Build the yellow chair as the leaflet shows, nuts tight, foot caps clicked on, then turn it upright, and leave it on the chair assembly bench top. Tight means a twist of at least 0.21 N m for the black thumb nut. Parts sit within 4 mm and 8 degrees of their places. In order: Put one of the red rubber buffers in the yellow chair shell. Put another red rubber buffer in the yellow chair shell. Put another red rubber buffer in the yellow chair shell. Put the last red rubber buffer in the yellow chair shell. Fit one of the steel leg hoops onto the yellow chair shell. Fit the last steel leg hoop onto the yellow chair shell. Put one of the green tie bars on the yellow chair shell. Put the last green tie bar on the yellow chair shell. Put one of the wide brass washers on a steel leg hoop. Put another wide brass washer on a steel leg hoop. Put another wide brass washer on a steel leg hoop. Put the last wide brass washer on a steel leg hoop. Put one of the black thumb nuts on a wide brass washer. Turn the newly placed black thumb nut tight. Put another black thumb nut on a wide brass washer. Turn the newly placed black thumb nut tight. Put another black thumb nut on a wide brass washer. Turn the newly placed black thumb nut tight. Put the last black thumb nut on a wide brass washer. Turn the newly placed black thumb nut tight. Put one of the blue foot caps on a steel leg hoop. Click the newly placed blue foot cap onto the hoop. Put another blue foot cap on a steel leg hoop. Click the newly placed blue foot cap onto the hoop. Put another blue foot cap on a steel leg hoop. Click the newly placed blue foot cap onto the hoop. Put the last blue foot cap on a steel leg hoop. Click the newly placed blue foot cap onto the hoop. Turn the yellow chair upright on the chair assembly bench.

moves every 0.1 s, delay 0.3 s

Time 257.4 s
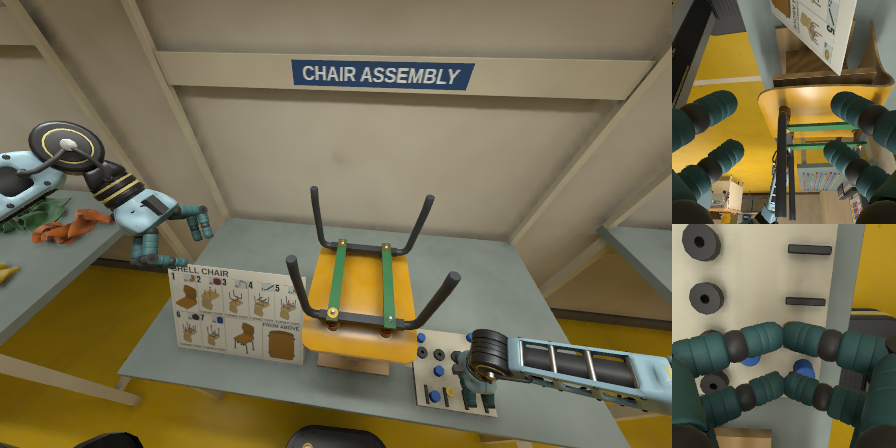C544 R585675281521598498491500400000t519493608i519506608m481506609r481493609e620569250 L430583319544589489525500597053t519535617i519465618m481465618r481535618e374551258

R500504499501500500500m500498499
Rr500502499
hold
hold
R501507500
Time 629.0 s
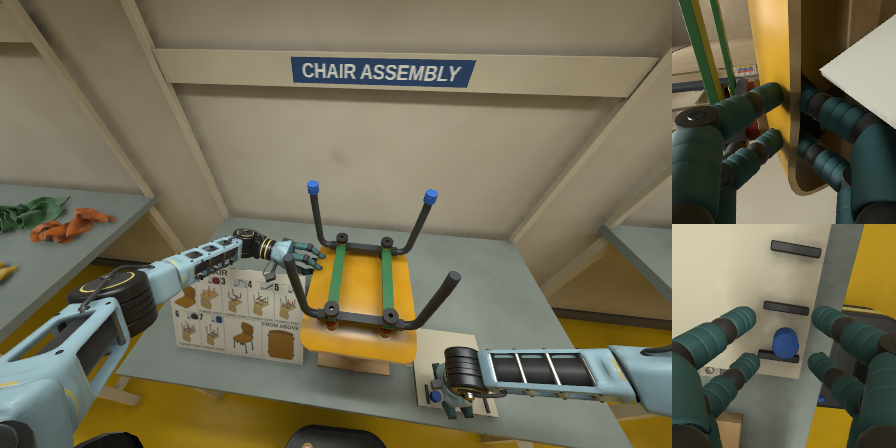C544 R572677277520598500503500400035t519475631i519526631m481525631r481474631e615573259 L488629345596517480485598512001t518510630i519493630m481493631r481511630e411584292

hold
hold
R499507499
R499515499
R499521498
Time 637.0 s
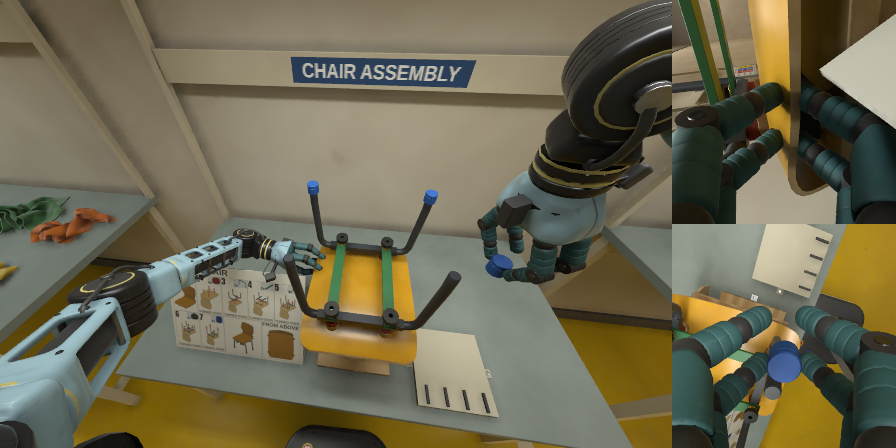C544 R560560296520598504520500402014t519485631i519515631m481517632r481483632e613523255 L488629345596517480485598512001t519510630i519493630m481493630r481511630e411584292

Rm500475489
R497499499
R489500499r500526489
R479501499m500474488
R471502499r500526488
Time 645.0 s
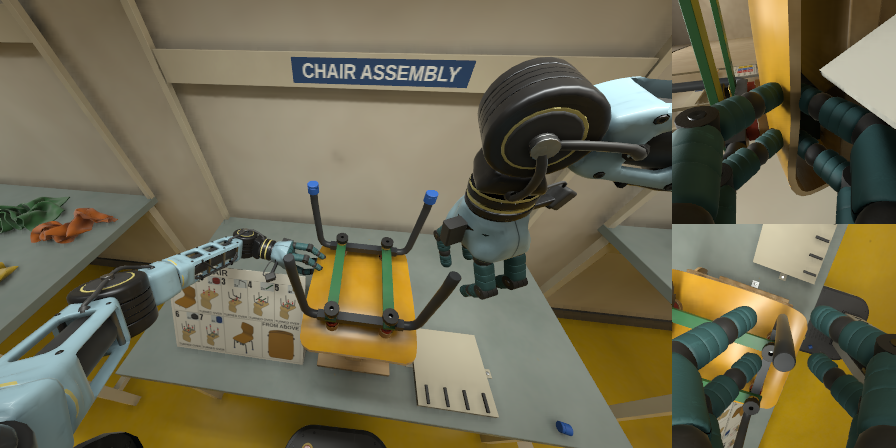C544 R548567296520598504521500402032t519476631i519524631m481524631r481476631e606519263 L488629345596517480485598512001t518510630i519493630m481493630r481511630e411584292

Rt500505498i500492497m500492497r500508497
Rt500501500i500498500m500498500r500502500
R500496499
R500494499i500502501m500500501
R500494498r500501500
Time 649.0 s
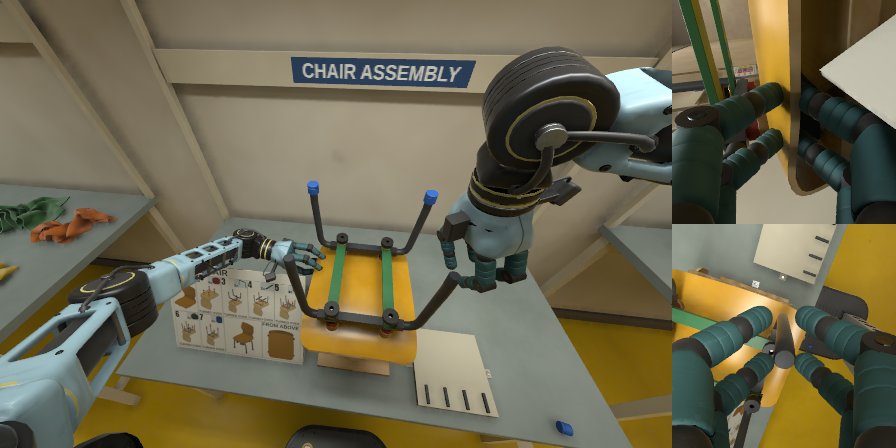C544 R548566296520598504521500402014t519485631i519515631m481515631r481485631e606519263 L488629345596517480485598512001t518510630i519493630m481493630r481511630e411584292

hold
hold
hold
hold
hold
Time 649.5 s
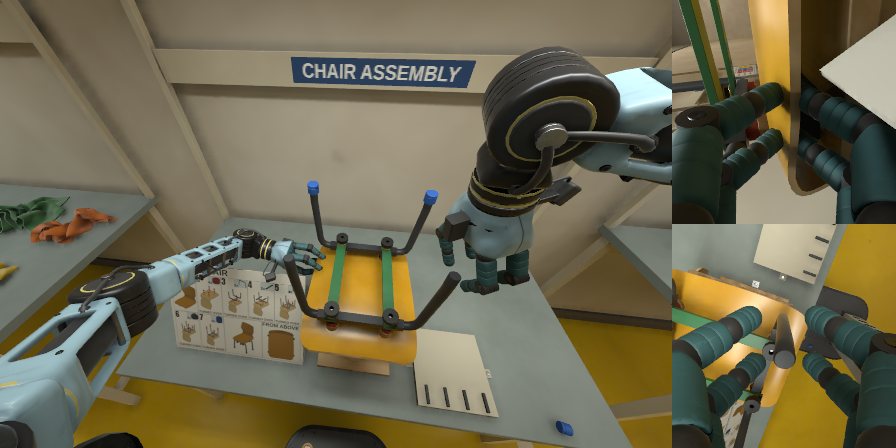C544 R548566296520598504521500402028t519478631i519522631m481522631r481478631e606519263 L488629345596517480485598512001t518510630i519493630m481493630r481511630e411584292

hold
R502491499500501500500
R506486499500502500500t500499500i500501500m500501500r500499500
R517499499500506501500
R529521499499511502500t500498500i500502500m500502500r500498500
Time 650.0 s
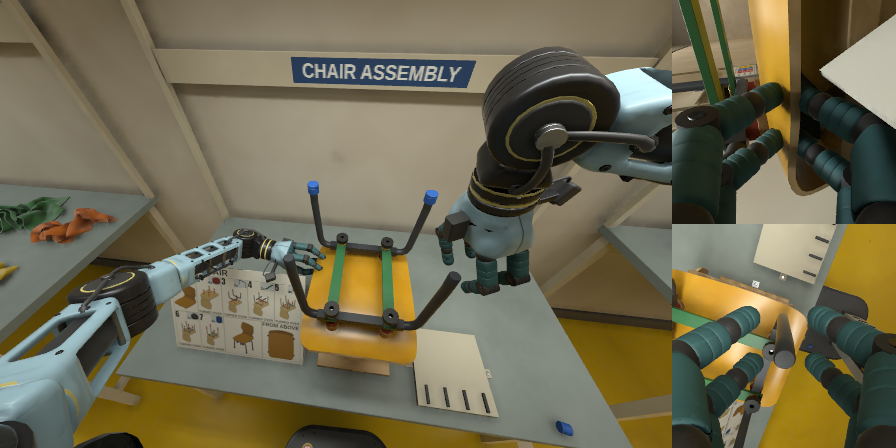C544 R548566296520598504521500402030t519477631i519523631m481523631r481477631e606519263 L488629345596517480485598512001t518510630i519493630m481493630r481511630e411584292

R540542500499515503500 L500499499
R545553500498517504500t500498500i500502500m500502500r500498500
R547558500499517503500e529537472
R546559499498518502500
R546559499499518500500t500499500i500501500
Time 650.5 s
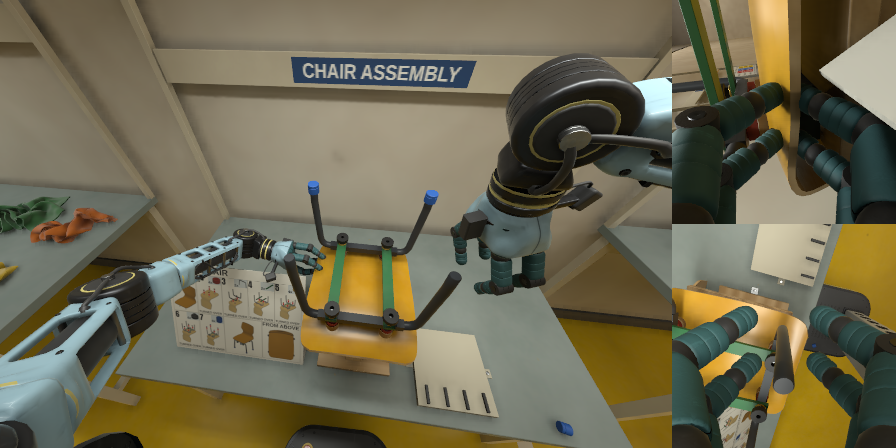C544 R555569297519598502511499401033t519475631i519525631m481525631r481475631e612524259 L488629345596517480485598512001t518510630i519493630m481493630r481511630e411584292

R546559499499518499500
R546559500499518497500
R546560500498518495500
R546560499498518493500
R546560497498517491500
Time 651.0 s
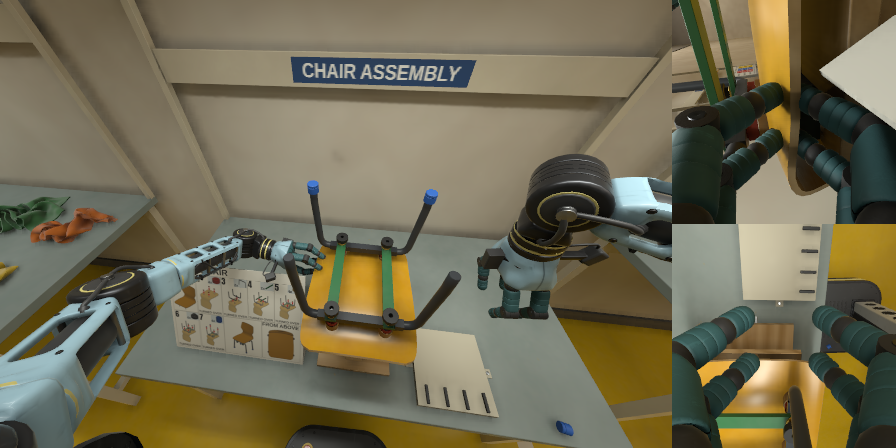C544 R573592297515599495487497401036t519474631i519526631m481526631r481474631e622538248 L488629345596517480485598512001t518510630i519493630m481493630r481511630e411584292

R546559492498516490500
R545559487497513489500
R544558481497510487500
R542557477496507486500
R541556473496505485500e500517500 Le501498501
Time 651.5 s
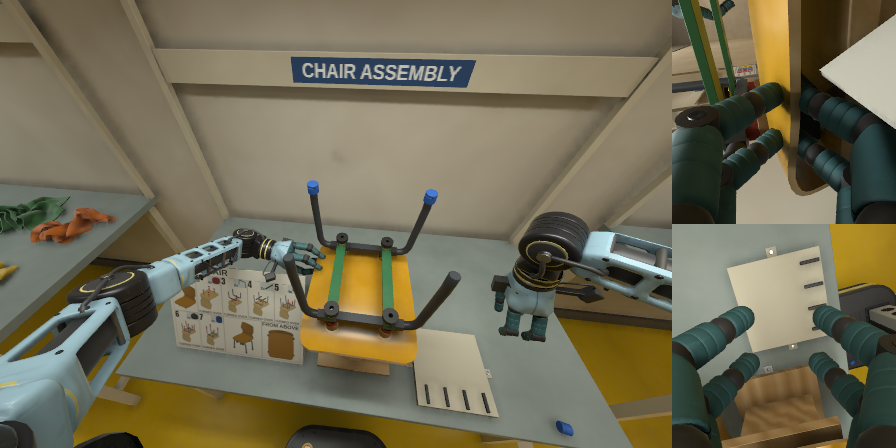C544 R590613297520597488465495406037t519473631i519526631m481526631r481474631e624547242 L488629345596517480485598512001t518510630i519493630m481493630r481511630e411584292

R540556470495504485500e499519501
R540556469495502484500e498520504
R540556469495500484500e497520507
R539556469494497483500e495522512
R539556469494494482500e493525515
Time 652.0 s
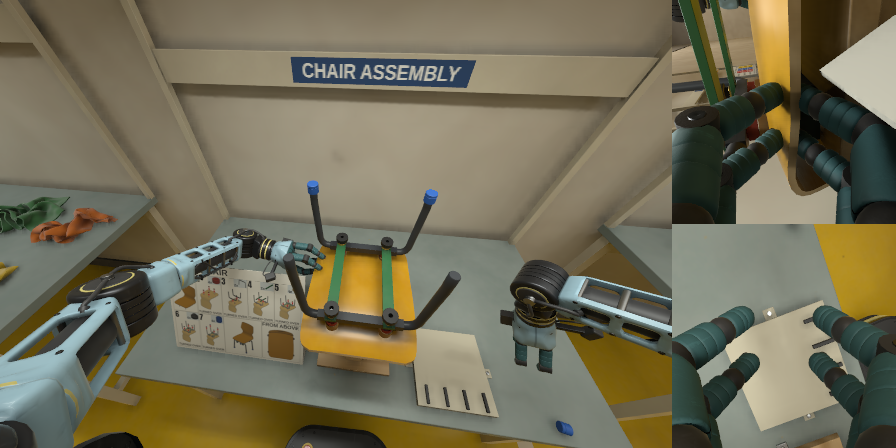C544 R608639288535591478453497412037t519473631i519526631m481526631r481474631e625554241 L488629345596517480485598512001t518510630i519493630m481493630r481511630e411584292

R539556469494491481500e490530518
R538556469494489481500
R537555469493489481500
R535553471493488482500
R530545475494490484500
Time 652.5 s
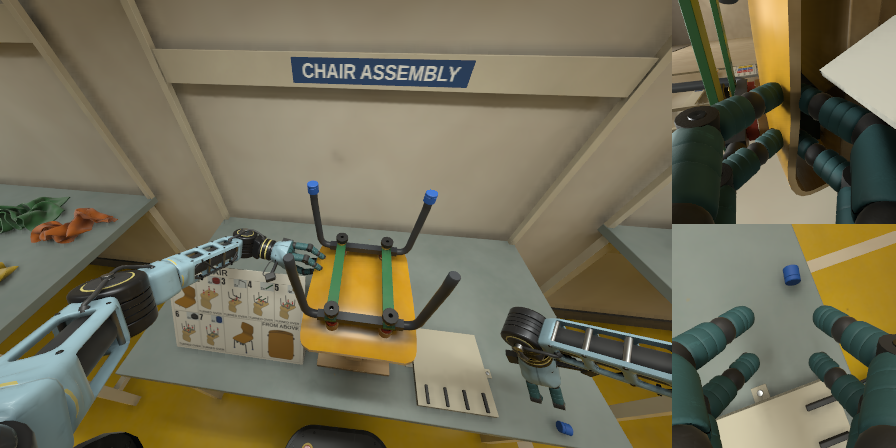C544 R625661275556578472455499411037t519473631i519526631m481526631r481474631e623563245 L488629345596517480485598512001t518510630i519493630m481493630r481511630e411584292

R523535481496491488500
R513521488
R506511494
hold
hold
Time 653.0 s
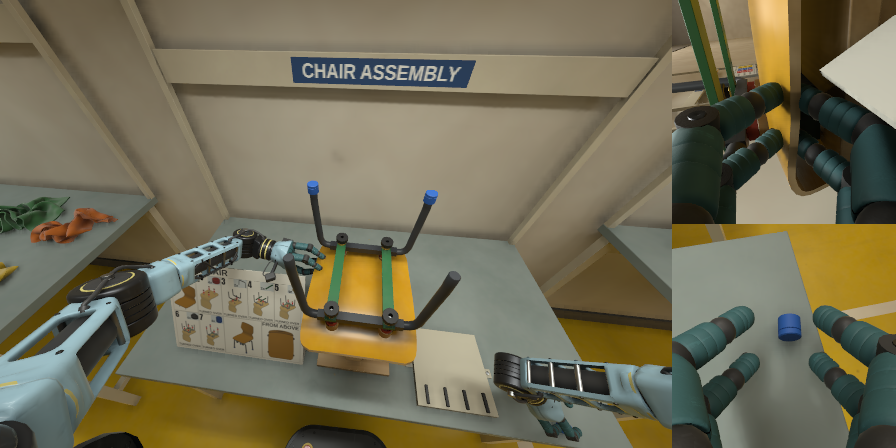C544 R639680264576560474467499405037t519473631i519526631m481526631r481474631e616577253 L487629345596517480485598512001t518510630i519493630m481493630r481511630e411584292

hold
hold
R499499500500500499500
hold
hold
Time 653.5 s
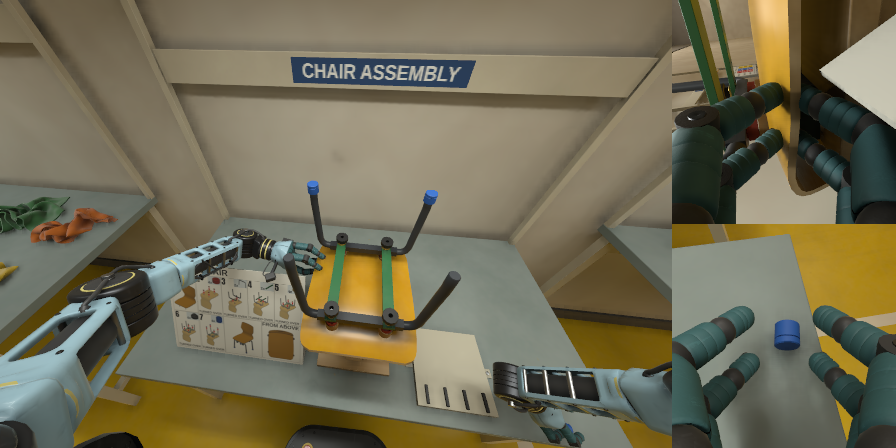C544 R640683263578558475470500405037t519473631i519526631m481526631r481474631e614580254 L488629345596517480485598512001t518510630i519493630m481493630r481511630e411584292

hold
hold
hold
hold
hold
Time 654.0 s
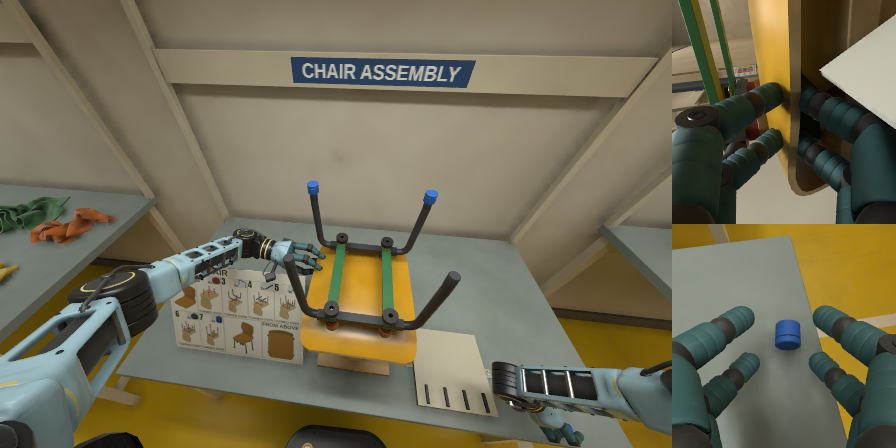C544 R640683263578557475470500405037t519473631i519526631m481526631r481474631e614580254 L488629345596517480485598512001t518510630i519493630m481493630r481511630e411584292

hold
hold
hold
R505505497
R509509494500501500500e498508495
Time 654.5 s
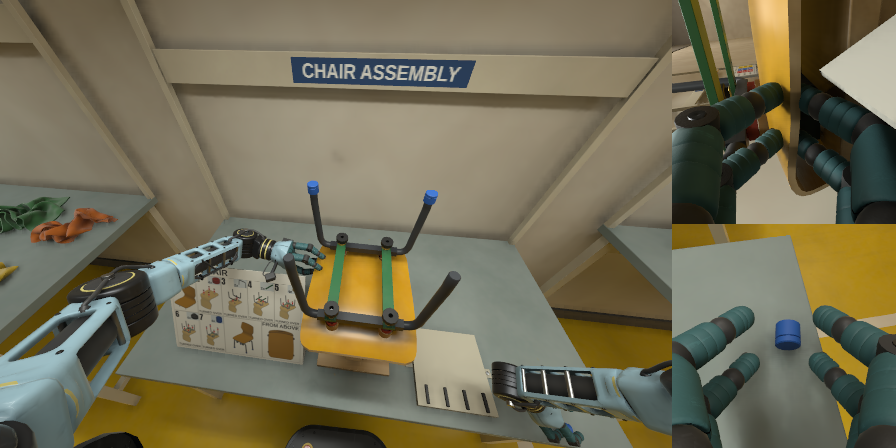C544 R640683263578557475470500405037t519473631i519526631m481526631r481474631e614580254 L488629345596517480485598512001t518510630i519493630m481493630r481511630e411584292

R513513492
R514514492
R513513493
R512511495
R510509496
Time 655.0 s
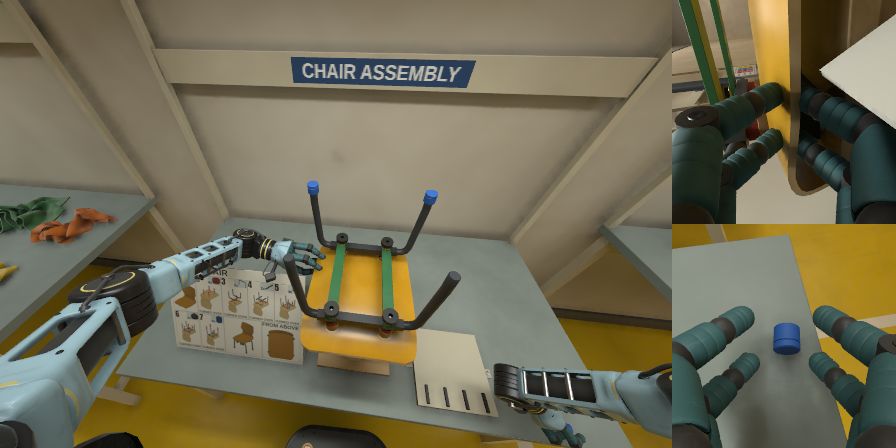C544 R643685262578557475469500405037t519473631i519526631m481526631r481474631e613582253 L488629345596517480485598512001t518510630i519493630m481493630r481511630e411584292

R509508496
R506505497
R503503498
hold
Rt500506500i500494500m500493500r500506500
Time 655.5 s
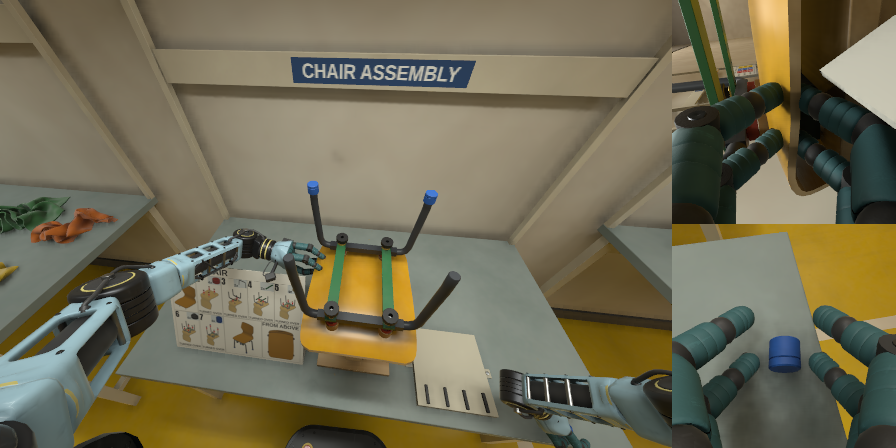C544 R647690260578557474469499405037t519473631i519526631m481526631r481474631e612585253 L487629345596517480485598512001t518510630i519493630m481493630r481511630e411584292

Rt500503499i500497499m500497499r500502499
Rt500506498i500490497m500490497r500510497
Rt500505500i500495500m500495500r500505500
R500499499t500503501r500503501
Rt500502501i500498501m500503501r500497501
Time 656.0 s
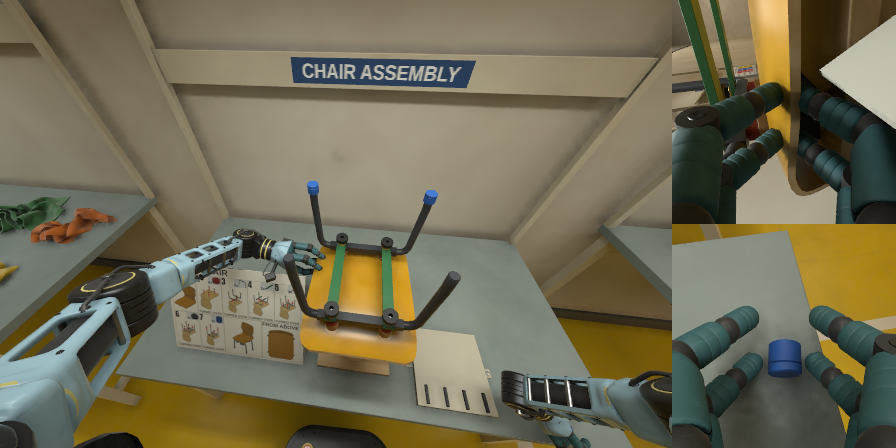C544 R648691260578557475469500405030t519477631i519523631m481523631r481477631e611586253 L487629345596517480485598512001t518510630i519493630m481493630r481511630e411584292

Rt500504500i500497500
Rt500505498i500493497m500491497r500509497
Rt500510496i500485494m500481493r500519494
Rt500501501i500500501m500500501r500499501
Rt500501500i500498500m500494498r500506498
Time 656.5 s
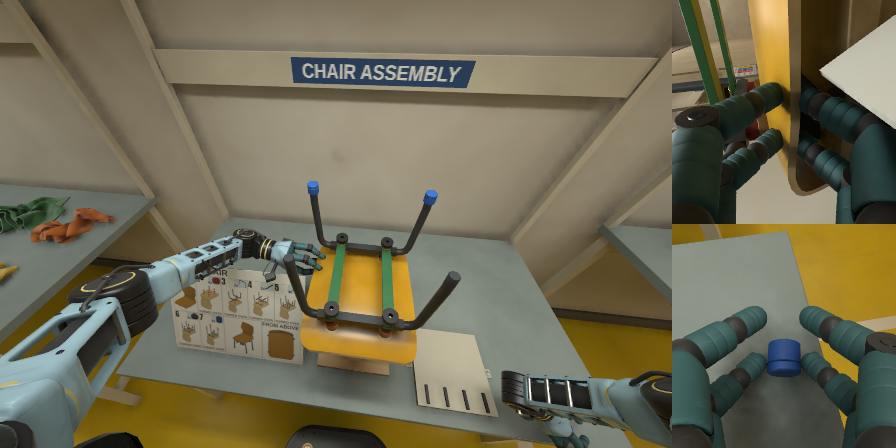C544 R648691260578557475469500405019t519482631i519517631m481521631r481479631e611586253 L488629345596517480485598512001t518510630i519493630m481493630r481511630e411584292

Rt500505498i500493497m500485494r500515494
Rt500510495i500486493m500479491r500520491
Rt500507497i500489495m500481492r500518493
Rt500501500i500497499m500486495r500514495
Rt500494502i500507503m500496499r500503499
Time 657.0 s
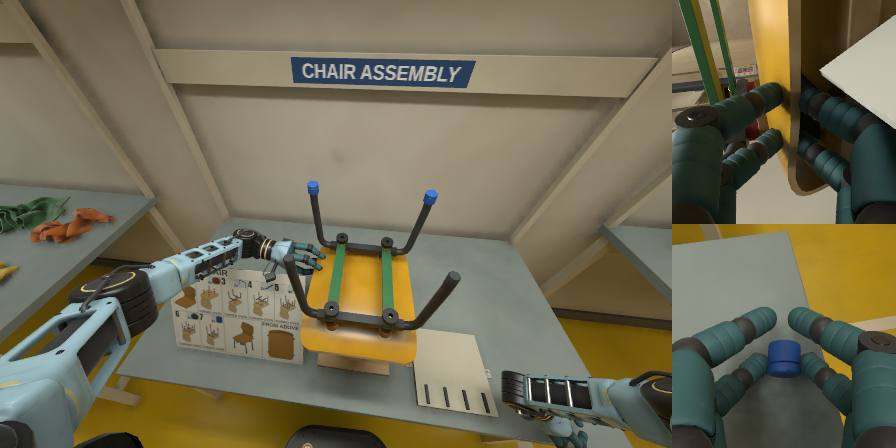C544 R648691260578557475469500405006t519488630i519510629m481518631r481481631e611586253 L488629345596517480485598512001t518510630i519493630m481493630r481511630e411584292

Rt500494502i500508503m500498499r500502499
Rt500495502r500502500
Rt500502500i500498499m500490497r500509497 Lt501474483i499531480r500460464
Rt500508497i500488495m500482494r500517494
Rt500511495i500485492m500479491r500521491
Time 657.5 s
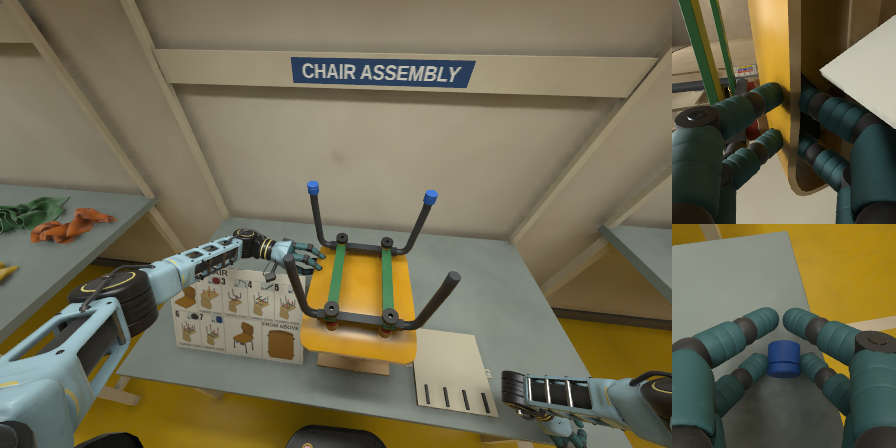C544 R648691260578557475469500405002t519489629i519507628m481518630r481481630e611586253 L488629345596517480485598512001t518510630i519493630m481493630r481511630e411584292

Rt500507497i500489495r500520492
Rt500502500i500497499m500486495r500515495
Rt500495502i500507503m500496499r500505499
Rt500493502i500509503m500498499r500502499
Rt500495501r500503499
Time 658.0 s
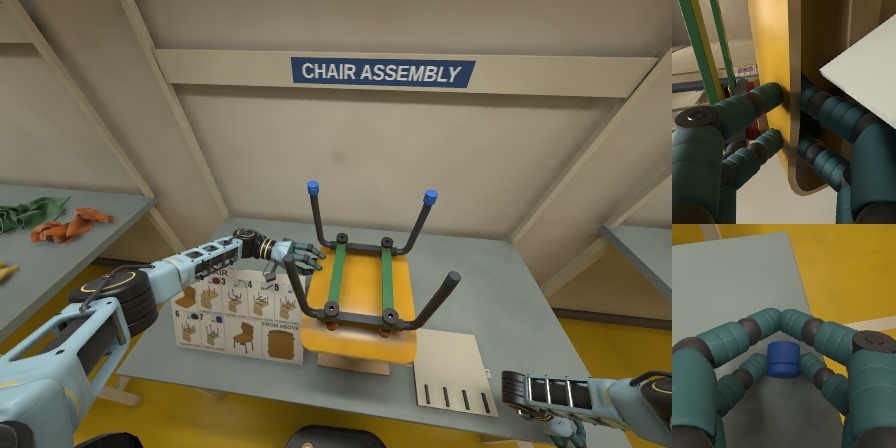C544 R648691260578557475469500405000t519492627i519504626m481517630r481482630e612586253 L488629345596517480485598512001t519510630i519493630m481493630r481511630e411584292

Rt500502499i500498499m500491497r500510497
R500496499t500508497i500489495m500483494r500517494
R500488499t500510496i500484493m500479492r500521492
R500478499i500489495
R499470499t500503499i500495498m500484493r500517493
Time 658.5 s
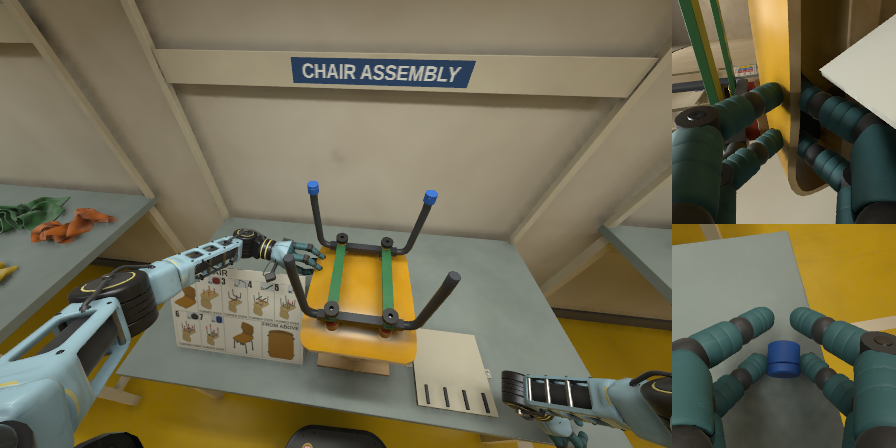C544 R648691260578557475469500405008t519487629i519511629m481518630r481481630e611586253 L488629345596517480485598512001t519510630i519493630m481493630r481511630e411584292

R500466499t500496502i500506502m500494498r500507498
R500467499500501500500t500493503i500510504m500498500r500502500
R500472499t500494502m500498499
R500482499t500500499i500501500m500492497r500508497
Rt500507497i500491496m500486494r500514494
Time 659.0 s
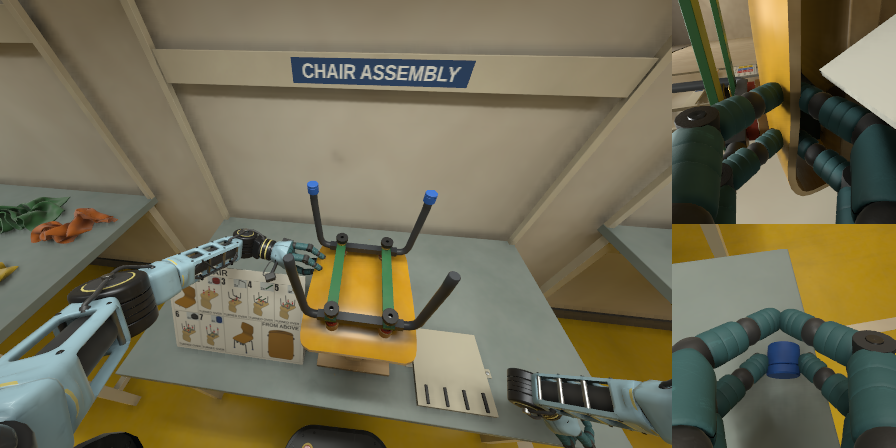C544 R648683260578557475469500405000t519491628i519505626m481517630r481482630e616579250 L487629345596517480485598512001t519510630i519493630m481493630r481511630e411584292

Rt500510496i500485493m500481492r500520492
Rt500508497i500487494m500480492r500520492
Rt500503499i500494498m500483494r500517494
Rt500496502i500505502m500493498r500506498
Rt500493503i500509504m500498500r500502500
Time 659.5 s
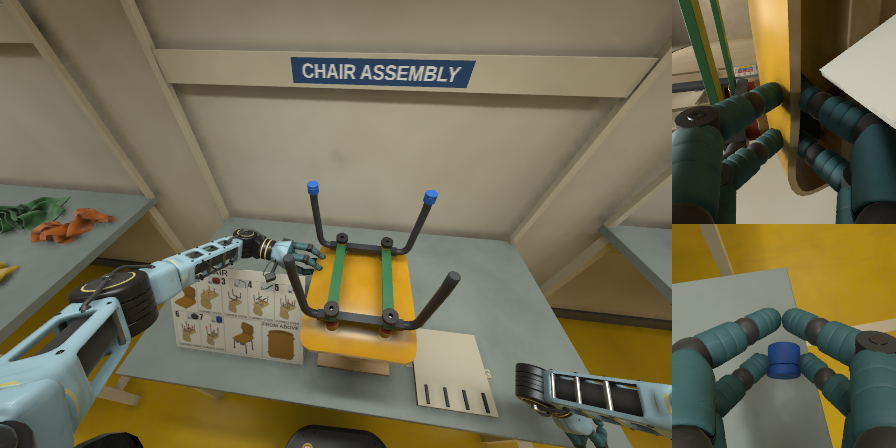C544 R648676260578558474469500405000t519492627i519505626m481517630r481482630e619574247 L487629345596517480485598512001t519510630i519493630m481493630r481511630e411584292

Rt500494502m500498499
Rt500500499i500501501m500493498r500507498
Rt500506497i500492496m500486495r500514495
Rt500509497i500487494m500482493r500518493
Rt500507497i500488494m500481492r500519492
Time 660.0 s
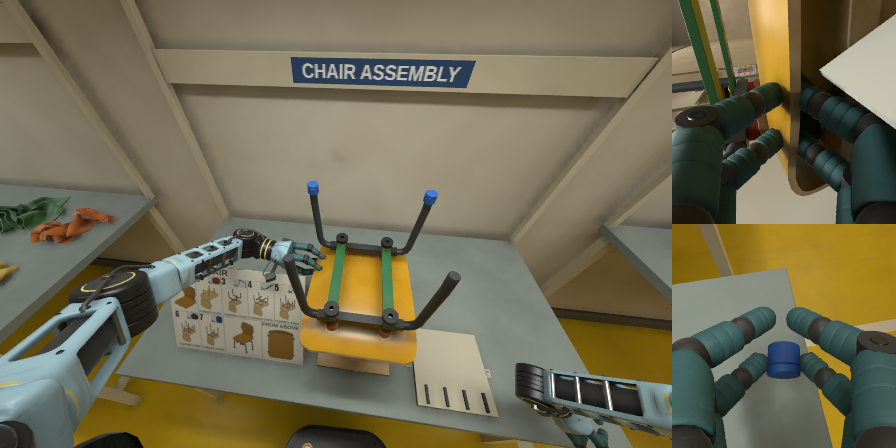C544 R648676260578557474469500405006t519487630i519509629m481518631r481481631e619574247 L487629345596517480485598512001t519510630i519493630m481493630r481511630e411584292

Rt500504499i500494497m500483493r500517493
Rt500498501i500503501m500492497r500508497
Rt500493502i500509503m500498499r500502499
Rt500494502i500508503
Rt500498501i500503501m500495498r500505498
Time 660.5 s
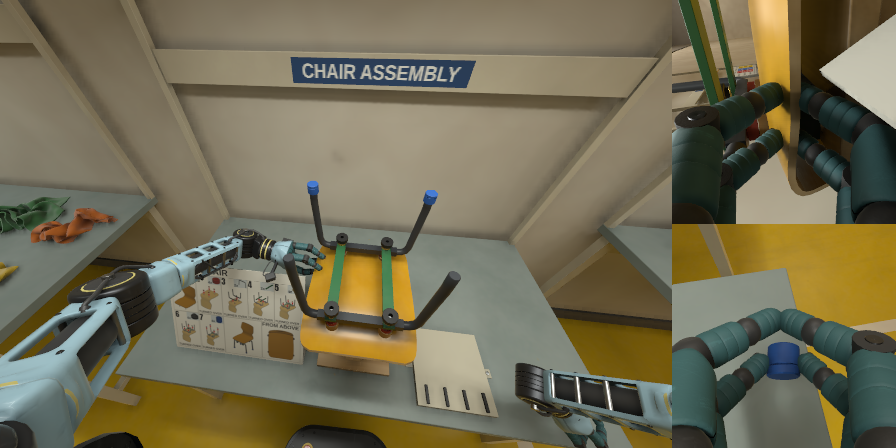C544 R648676260578557474469500405000t519492627i519504626m481517630r481482630e619574247 L487629345596517480485598512001t519510630i519493630m481493630r481511630e411584292

Rt500505499i500493498m500488496r500513496
Rt500511496i500485493m500480492r500520492
Ri500486493m500480491r500520492
R499498500501500501500t500504498i500494497m500483493r500516494
R493491502503503504500t500493503i500511505m500498501r500503501
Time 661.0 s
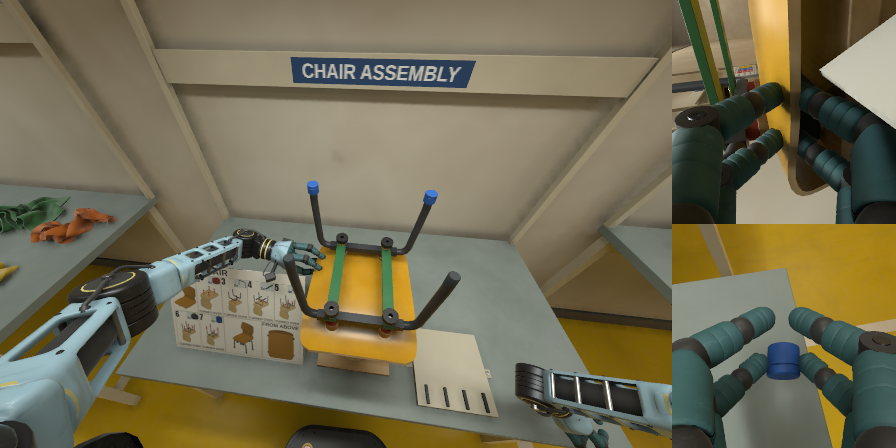C544 R648676260578557474469500405008t519487630i519511629m481518630r481481630e619574247 L487629345596517480485598512001t519510630i519493630m481493630r481511630e411584292

R486481505505506508500t500492503i500512505
R475467509508511515500t500494503i500509504m500497501r500505501
R466455513510515520500
R459446516513517525500m500495499r500506499
R456442517514518527500i500501500m500494499r500506498
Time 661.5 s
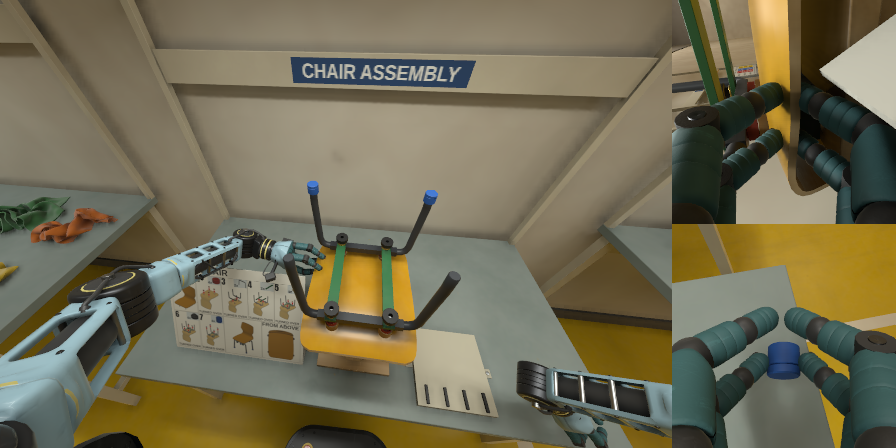C544 R646674260575561474466501406007t519487630i519511630m481518632r481481632e621572245 L487629345596517480485598512001t519510630i519493630m481493630r481511630e411584292

R454440517514517528500r500507498
R454439517514515528500m500493498
R453439517514511528500m500492498r500507498
R453439517514507527500m500492497r500508497e495488457
R453440517515503527500m500491497e493493460
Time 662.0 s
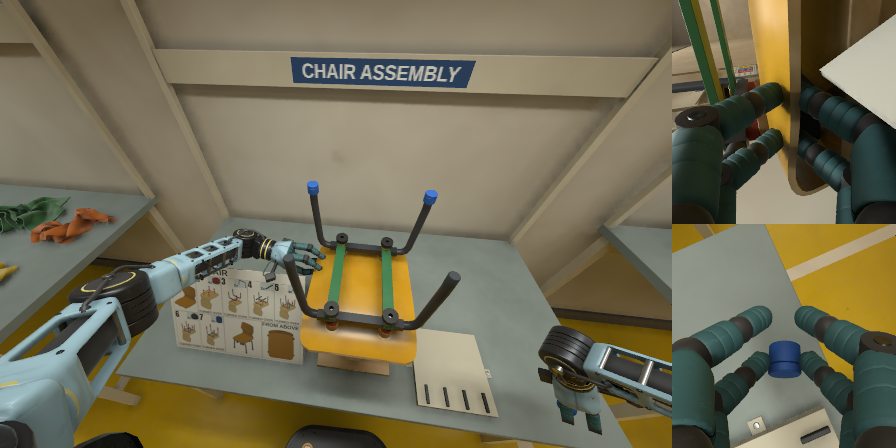C544 R631655267546584473446502416014t519485631i519515631m481518633r481483632e626558228 L487629345596517480485598512001t519510630i519493630m481493630r481511630e411584292

R453440516515500526500m500491496e492498463
R453440516515497525500m500490496r500509496e492500470
R452440516514494524500e494502478 Lt499474483i501531480m501533477
R452441517513490523500m500490496r500510496e496505488
R452441517512486521500
